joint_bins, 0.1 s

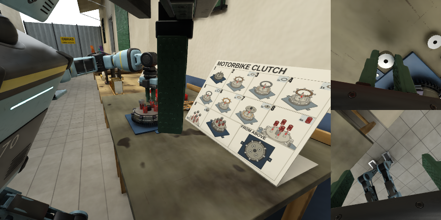R joints 159 65 -90 111 -61 114 -107, 398 -338 252, 0 0 -100, -35 -94 0, 110. L joints 127 69 -90 105 93 -95 79, 486 394 51, -1 0 -100, 68 -73 -1, 23. Torso joints 337. Base. Camera 389 -398 307, 21 91 -36, 98 -22 1

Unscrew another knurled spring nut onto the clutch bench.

128 128 128 128 128 128 128 255 124 128 126 128 125 132 119 23 128 128 128 128
